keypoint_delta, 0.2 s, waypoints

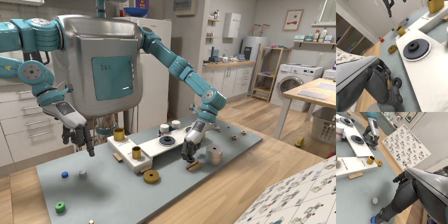R -246 313 454, 1 100 -1, 87 -2 -49, 71, tips 15 -12 123, 15 103 125, 7 44 75. L 103 402 552, -1 100 0, 57 0 82, 26, tips 16 -19 106, 16 -75 107, 6 -44 74. Base. Camera 436, 2 39 92, 100 -5 0

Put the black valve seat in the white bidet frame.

R500500502496501501504501497t500500500i500503499m500500500 L499504500499500496505500504t500500500i500500500m500500500 B500500500
